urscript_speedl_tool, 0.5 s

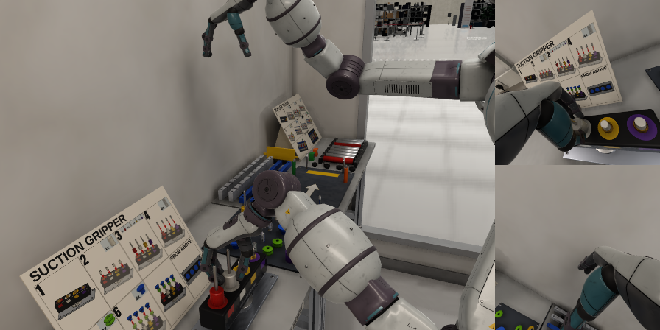R -70 88 1227, 0 100 0, -91 0 42, 119, tips 21 -14 152, 30 130 154, 6 130 155. L -65 559 734, 1 100 -1, 100 -1 0, 23, tips 22 -35 153, 34 -79 155, 9 -79 154. Base. Camera 670, -1 36 93, 100 4 0

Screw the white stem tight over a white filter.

speedl(in_tool([0.000, 0.000, 0.000, 0.00, 0.00, 0.00]), a=5) # right
rq_move(0) # right
set_thumb([0.000, 0.000, 0.000]) # right
set_index([0.000, 0.000, 0.000]) # right
set_middle([0.000, 0.000, 0.000]) # right
speedl(in_tool([-0.001, 0.001, 0.001, 0.01, 0.01, 1.93]), a=5) # left
rq_move(241) # left
set_thumb([0.002, -0.029, -0.013]) # left
set_index([-0.001, 0.016, -0.007]) # left
set_middle([0.000, 0.017, -0.009]) # left
set_base([0.000, 0.000, 0.000])
